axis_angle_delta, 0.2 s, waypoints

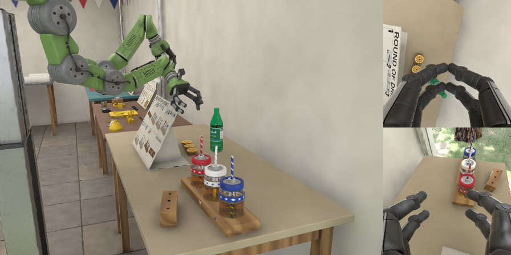R 567 -117 286, 24 -76 -61, -96 -27 -5, 63, tips 19 -40 147, 18 39 146, -18 40 146, -18 -40 147. L 602 308 415, 51 13 -85, 83 21 52, 0, tips 18 7 146, 18 -6 146, -18 -9 146, -18 4 146. Base. Camera 138 -1380 543, 31 92 -25, 95 -33 -1

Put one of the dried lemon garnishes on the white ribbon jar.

right position: 0.0 0.1 0.0; rotation: -0.51 0.75 -0.41 0.1; gripper: 6.4; thumb: 0.0 0.0 0.0; index: 0.0 0.0 0.0; middle: 0.0 0.0 0.0; ring: 0.0 0.0 0.0
left position: 0.0 0.1 0.0; thumb: 0.0 -0.2 -0.1; index: 0.0 0.3 -0.2; middle: 0.0 0.3 -0.1; ring: 0.0 -0.3 -0.2
base: 4.4 1.9 0.0
